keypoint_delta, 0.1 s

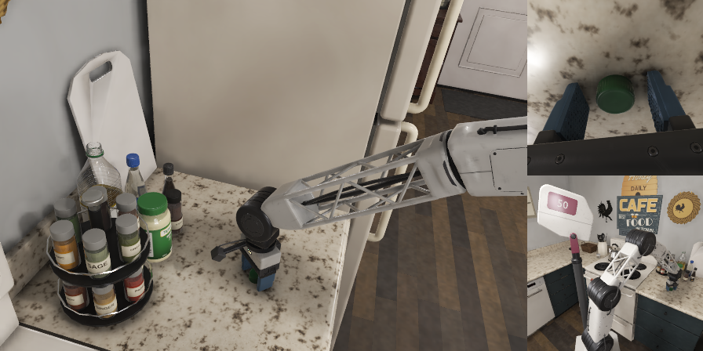R 58 801 725, 0 100 0, -51 0 86, 62. Camera 816, 5 58 82, 100 -9 0

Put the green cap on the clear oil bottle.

R500499500479501534520500466
